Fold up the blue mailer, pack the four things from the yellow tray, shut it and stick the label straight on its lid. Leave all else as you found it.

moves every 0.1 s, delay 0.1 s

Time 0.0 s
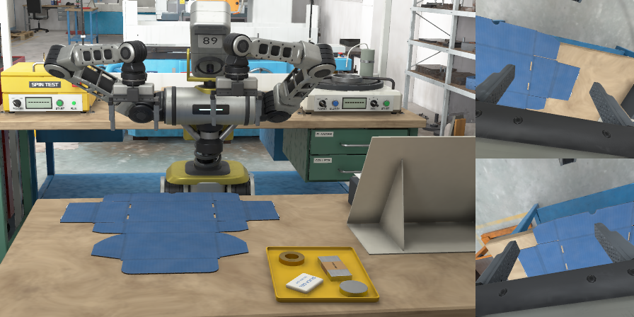C516 R430606697500600500600500509110e370563736 L501599687500600500600500508110e562557723

hold
R500497500 L500497500
R500490500e500491500 L500491500e500491500
R500482500e500482500 L500482500e500482500
R500477500e500478500 L500476500e500478500
R500475500e501478500 L500475500e499478501
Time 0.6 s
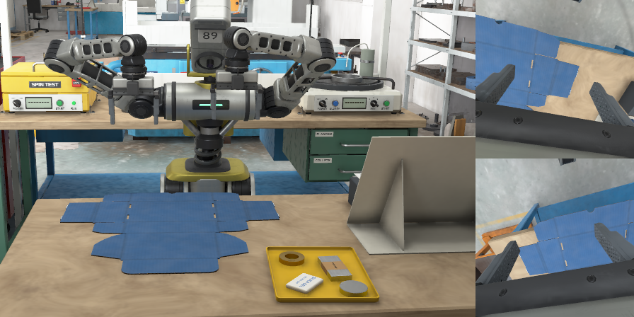C516 R430600697500600500600500509110e370559736 L501593687500600500600500509110e562553724

R500478500e501479500 L500478500e499479500
R500481500e500480500 L500481500e500480500
R500485500e499481500 L500485500e501481499
R500492500e499487499 L500492500e502487499
hold
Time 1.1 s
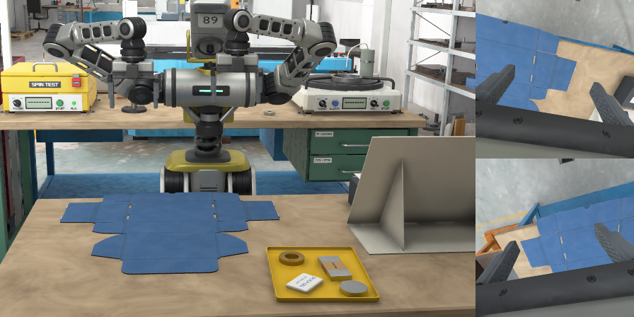C516 R430589697500600500600500509110e370547736 L501582687500600500600500508110e562542724

hold
hold
hold
hold
B493500500
B479500500
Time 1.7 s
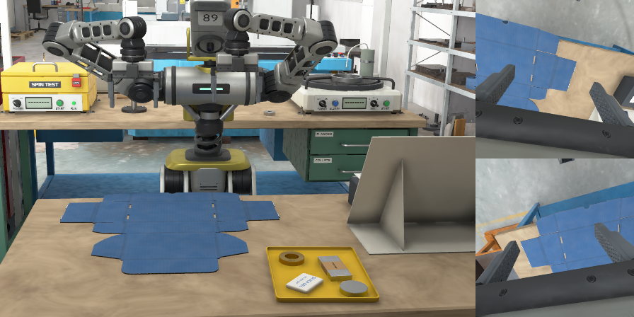C516 R430589697500600500600500509110e370546736 L501582687500600500600500508110e562540723

B463500500
B452500500
B448500501
B451500501
B461500500
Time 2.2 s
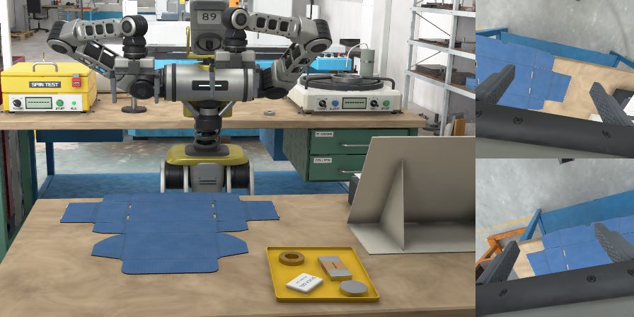C516 R428589714500600500600500509110e368546755 L500582704500600500600500508110e561540743

B475500500
hold
hold
hold
hold
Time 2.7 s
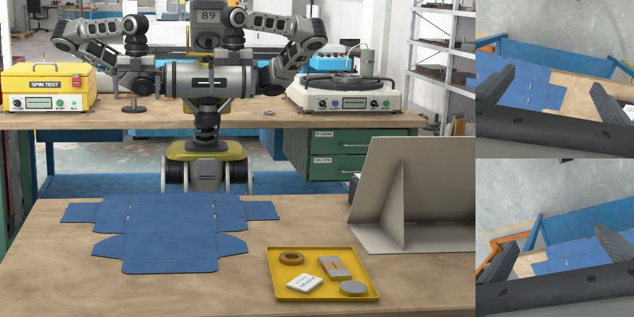C516 R427589729500600500600500509110e367546767 L499582718500600500600500509110e560540755

hold
hold
hold
R497513481499500500460 L501514482496500501460
R493525463498500500460 L503528464492500501460
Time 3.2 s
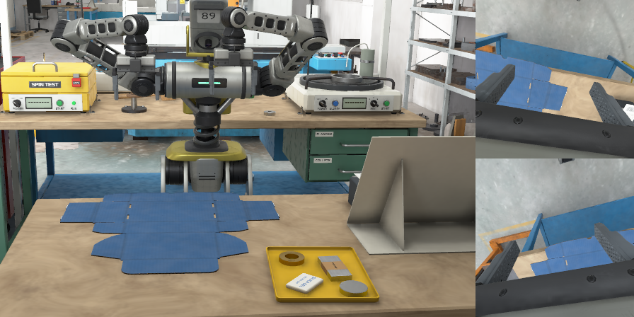C516 R427589729500600500600500509110e367546767 L499582718500600500600500509110e560540755

R492531455497500500460 L504535456492499501460
R492530455497499500460e507507484 L503534458491499502460
R492529456497499500460 L502533459490500502460
R492529456496500501469 L503533457490500502460e498516490
R491530455496500501500 L503533457490500502500e495516489
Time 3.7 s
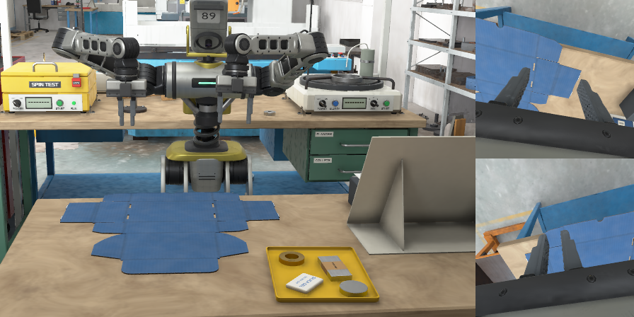C516 R423606704500600495600501510004e370551758 L500601694497598483599505509070e560550748

R491530456496500500500 L503533458490500502500e495518489
R492530456496500500500 L503533458490499502460
R492529455 L502533457490499502470
R492529455497499500500 L502533457491500502500
R492530456496499500500 L503533457491500501500
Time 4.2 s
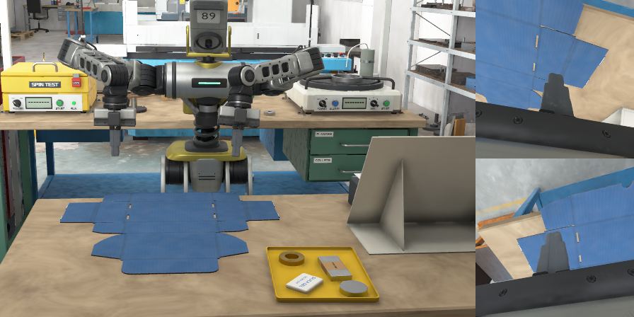C516 R418622680499600490600502510000e378558746 L502619671494594466599510509000e556560742

R492530456496500500500 L503533458490500501500
R492529456496500500500e525520478 L502533458490499502500
R493529457496500500500 L503534459490499502500
R494530462496500500500 L502534464491500502500
R496531475 L501532477494500501500
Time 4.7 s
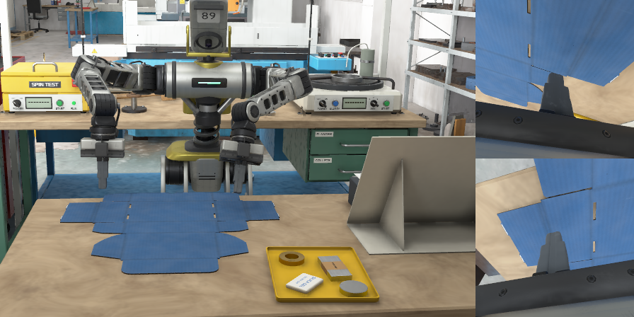C516 R414637659499599485599503510000e390570734 L503636651492588453599514508000e547576736

R498528488 L500528489
R500519496 L500519496
R500510499 L500510499
R501506500 L500506500
R500505500 L500506501
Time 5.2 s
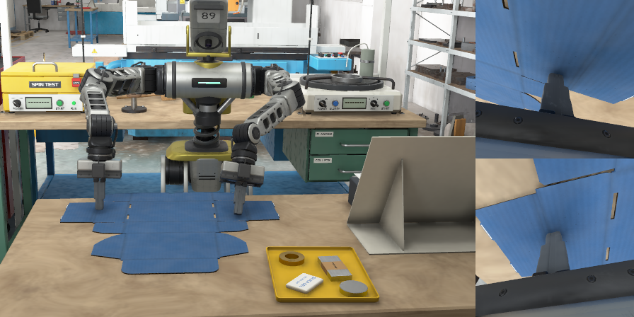C516 R413649652499598483599503510000e397579730 L504648644491585448599515507000e542586735

R500506500 L500507501
hold
hold
R501505513 L501507514
R503505525 L502507528
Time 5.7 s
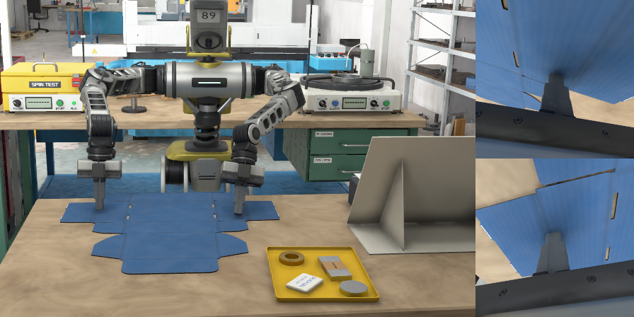C516 R413649652499598482599503510000e397579730 L504649644491584447599515507000e542586735

R504505532e471491515 L504508537
R504505532e474495514 L505508537
R505505531e479493513 L506508537
R507505530 L508508538
R512505527 L513508537e525487512
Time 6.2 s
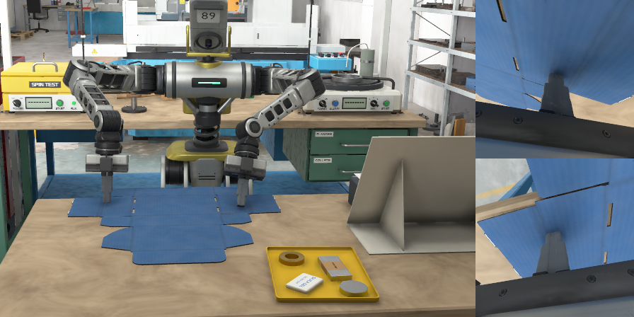C516 R415649668499598481599503510000e383574737 L506648662491584446599515506000e557577739

R517505522 L518508536
R523505516 L524508533
R528505510 L529508530
R532505505 L532508528
R534505502 L534508526
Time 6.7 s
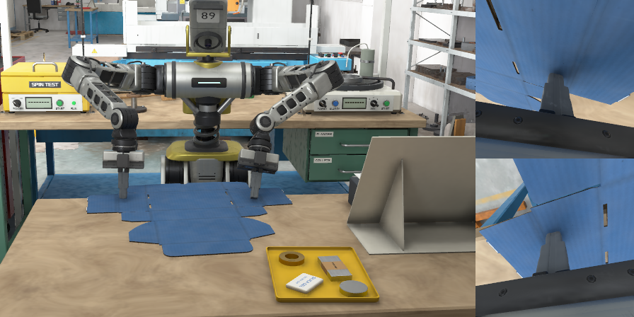C516 R426649676499598482599503510000e382571738 L517648679490584446599516506000e572572747

R535505500 L535508524
R532505499 L532508522
R521505499 L521508515
R509505500
hold
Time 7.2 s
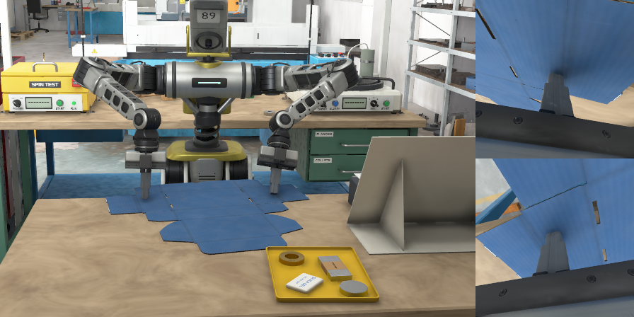C516 R440649676498598482599503510000e392571733 L530648688490584446599516506000e586571758

hold
R503482504501501498540 L505484499503499501500
R505462509501503495540e489480510 L506464495504497503500
R507465517501508487539 L505461490505492510500
R508483525503514479500 L506477489510486517500
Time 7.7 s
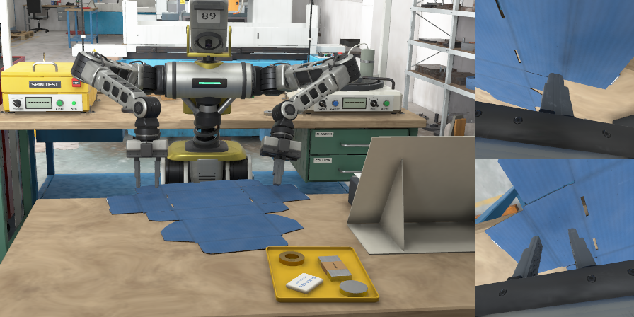C516 R442639678504598483600497507051e390567735 L531639687488585449598520510000e587568760

R510494528505516475500 L508487485512484521500
R512496530504516475500 L509489483511484522500
R512497531504516475500 L509489483511484522500
R511496531504516475500 L508489483511484522500
R511497531504517475500e469515531 L508490483512484522500
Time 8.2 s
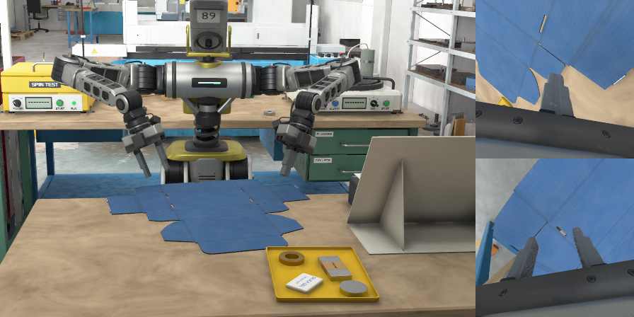C516 R447636694543589482586454477052e371571747 L536631678467586462575549544000e589571761

R512497532504516475500e472515532 L509490483512484522500
R511497532504516475500e475515533 L509490483511484522500
R510498530504516475500 L508490484510485520500
R510499526504514477500 L505494490506491512500
R509501522503513480500 L502498496502497504500
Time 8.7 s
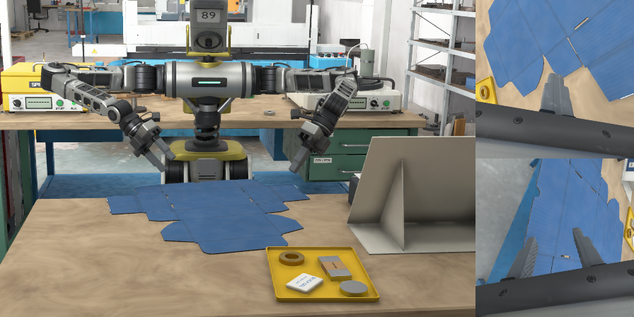C516 R453634711572563469545425451052e357579765 L541626669445576466537558572000e587577758

R507502517502510484500
R504503510499506490500
R502505504497503494500
R502505503497501496500
R502505504496501497500
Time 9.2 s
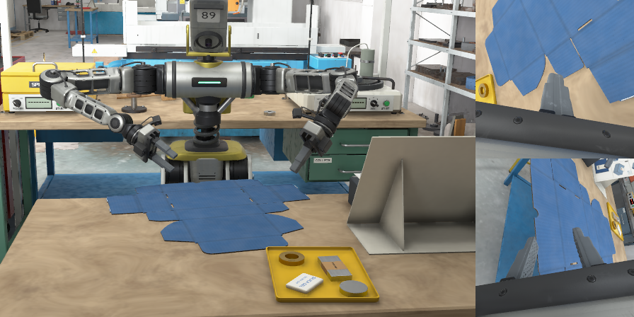C516 R456636717579545459521417448052e353586773 L541626669444576466535558573000e587578757

R502505504496501497500
R501505504496501497500
R502504504496501496500
R502504504496501496500
R501506503496501497500
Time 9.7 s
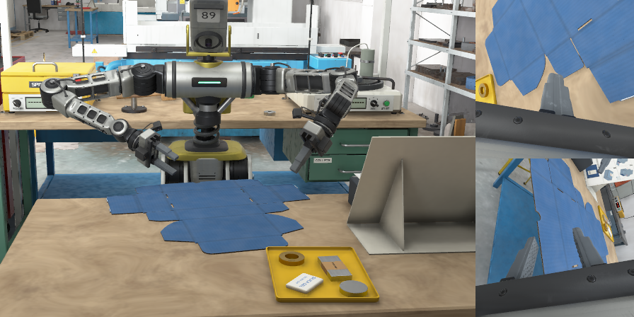C516 R457638719581538455515413453052e352594777 L541626669444576466535558573000e587578757

R502507501495500498500
R501508500494500498500
R500508499494500498500
R499509499494500498500
R500508499493500498500
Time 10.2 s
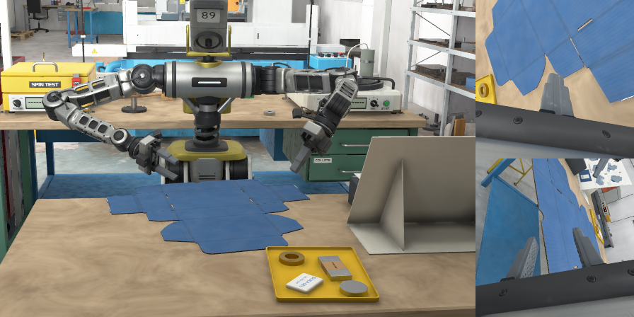C516 R458642720582529451510408463052e353605782 L541626669444576466535558573000e587578757

R500509499493501498500
R501509499494501498500
R501509499494500499500
R503507495495500499500
R509506485497500499500
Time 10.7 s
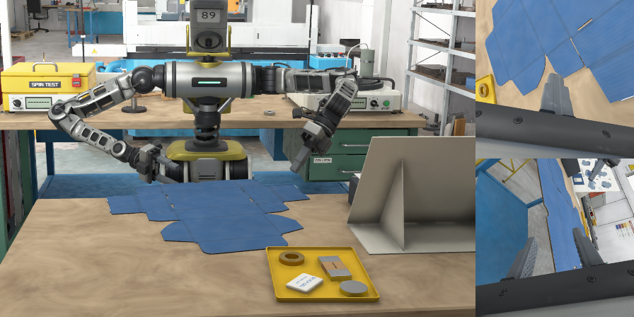C516 R458646720583521448507404474052e356615789 L541626669444576466535558573000e587578757

R515504477
R517502474
R515501478
R508500488
R501500497500500500460
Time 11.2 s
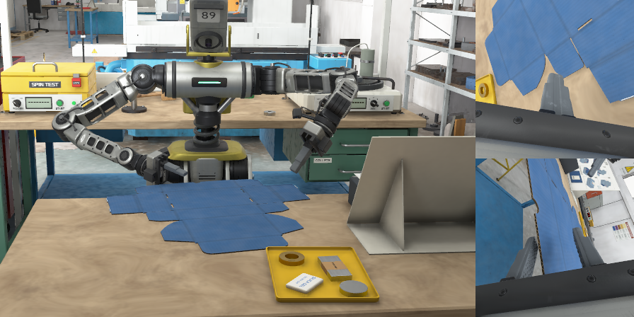C516 R465648709583518448506403477052e362622778 L541626669445576466535558573000e587578757

R499500500500500500460
R500500500500500500466
hold
hold
hold
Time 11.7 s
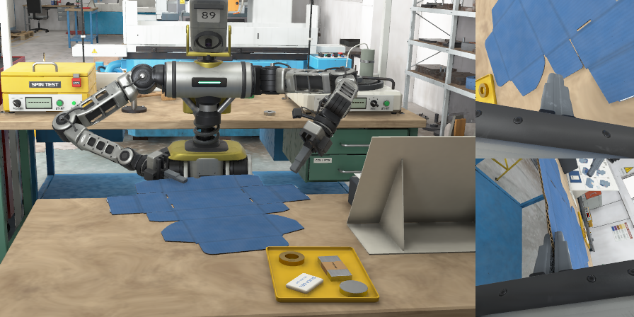C516 R465647708583518447506403477003e362622777 L541626669444576466535558573000e587578757

hold
hold
R501496501511502503500 L499505497
R501492501522503506500e493472478 L499509494
R501492500526504507500 L500511492
R502493501526503506500 L500511492
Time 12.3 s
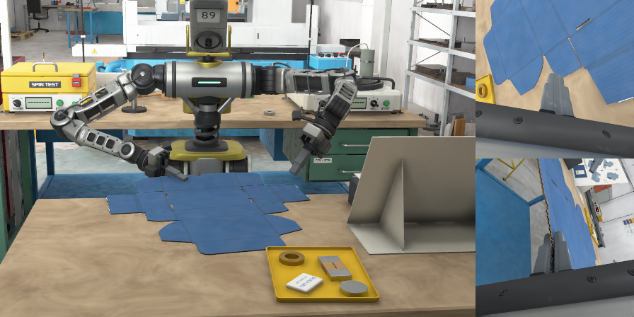C516 R466645708581528449509407463003e361617773 L540628668444576466535558573000e586579756

R502493500526503506500 L500511493
R502493499527503506500 L500511493
R503494497527504506500 L500510493
R503495495526504505500 L500511492
R502497493526504505500 L500511492
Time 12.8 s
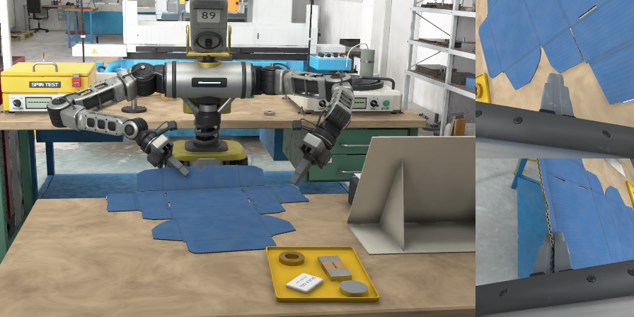C516 R467641707574558465515436425003e363606760 L540634664444576466536558573000e582582753

R502497492526505505500 L500511493
R503499491526505504500 L500510492
R503500490526505504500 L500511492
R503501489527505503500 L500511492
R502502490525504503500 L500510493
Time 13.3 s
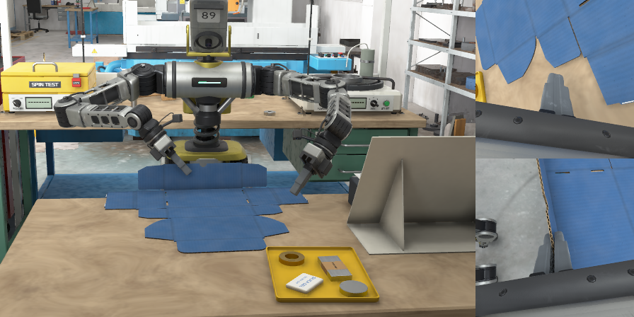C516 R469639703567574492513478403003e372604748 L540639659444576466535558573000e577586749

R501502494516503501500 L499506496
hold
hold
R500491500 L498503499501500500500
R501480500 L497507499502499500500
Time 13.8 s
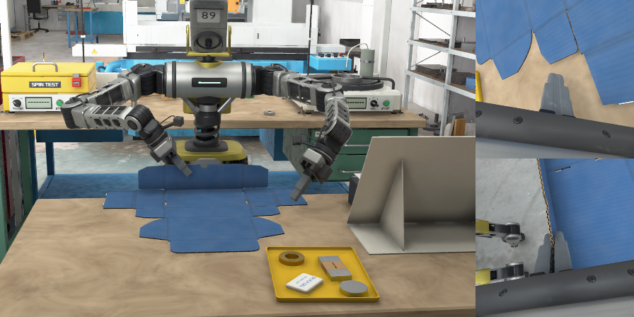C516 R469638700565576507510501401002e378603742 L540642658444576466535558573000e575588747

R501473499 L496509499502499500500
R501473500 L496509500502500500500
R500472500 L495509499502500501500
R500474500e501486496 L495508499502499501500
R500484500 L491505499
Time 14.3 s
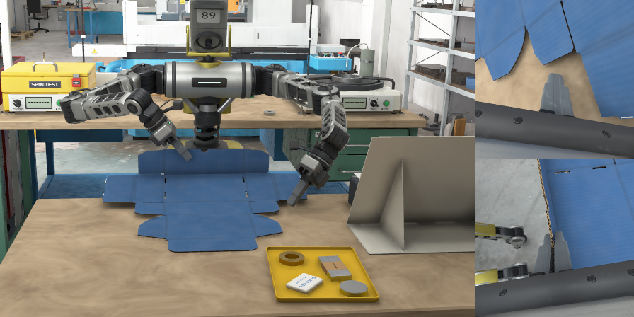C516 R469625700565575507509501400002e379598741 L538646657444577469535556575000e571591745

L486502498
L483501498
L485499498
L491494499
R502502500 L493489500
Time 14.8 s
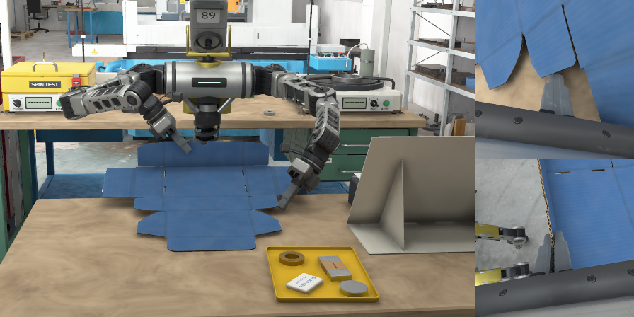C516 R469621700565576507509502400002e378596740 L532648656445577469534555577000e569591744

R502511500 L494490501
R502522500 L494493501
R502528500 L494494500
R501528500 L495495500
R500528500 L497497500
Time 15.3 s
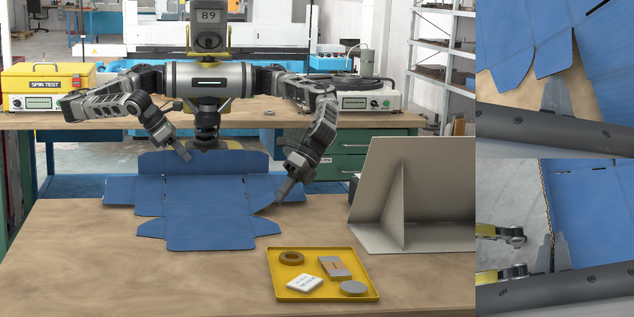C516 R469627700565575507509502400002e378599741 L529644656444577469534555576000e569589744

R500526500 L498497500501500500500
R500516500 L489491499503496500500
L478483498504493499500
R500502500501499500500 L470483497505491499500e488480495
L468488496506490499500
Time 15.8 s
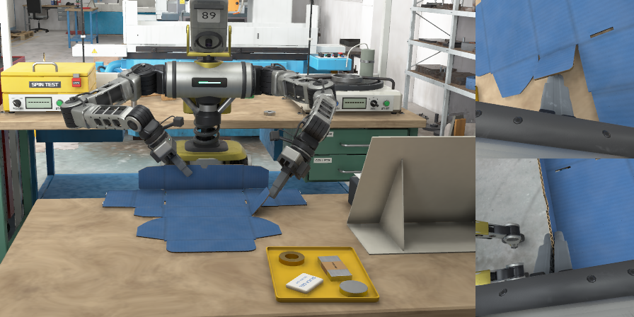C516 R469638700565576507509501400002e378603743 L524639656446579469530552580000e567585743

L465496496506491500500
L465504496505491500500
R500502501 L469512496505491499500
L475517496505491500500
L483519497505490500500
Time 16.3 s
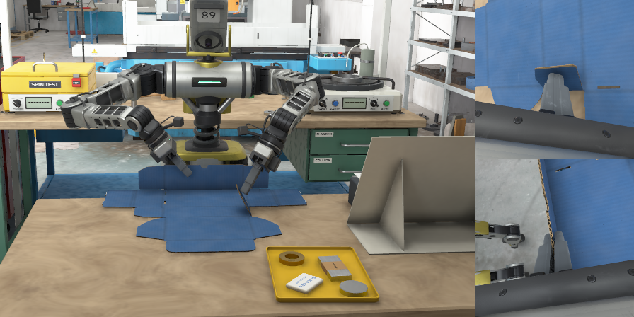C516 R469638700565576507509501400002e378603742 L506638654453583469515543589000e556580738

L490518499505490499500
L495514499505491499500
L497511499506491500500
L499509500506491500500
R500502501501500500510 L500508500505491500500
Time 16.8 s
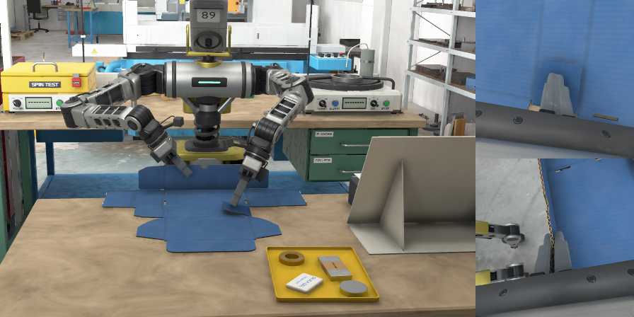C516 R469638700565576507509501400002e378603742 L500646653459586469499533594000e548583736

L500506501
hold
L500504501501500499500
hold
hold
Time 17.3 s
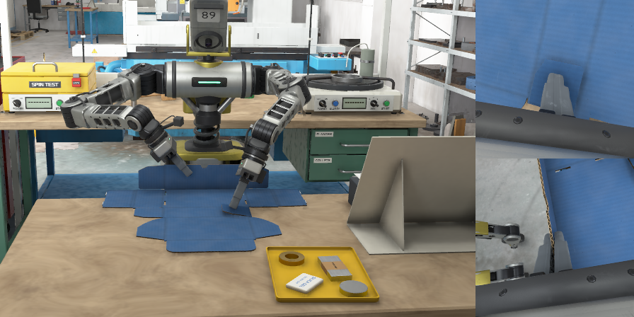C516 R469638700565576506509501400002e378603742 L500647653462587469491529595000e546583735

R500501498500499501530
R500502491499499512500
R499503484497499524529
R499505481496499529500
R497508481496500530529
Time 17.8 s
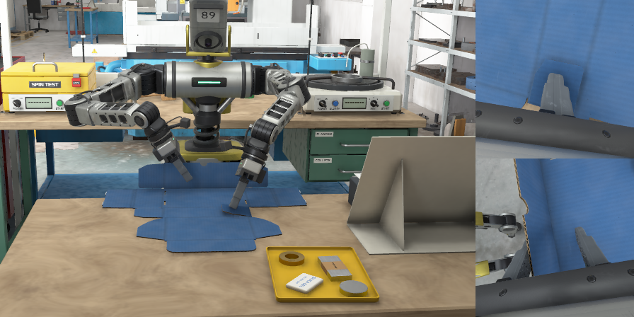C516 R469640697551586506510502401071e384599737 L500647653463588469491529595000e546583735

R496510482495500530500
R496511483496499529504
R498514486497500520500
R499517490498500510500
R499515495
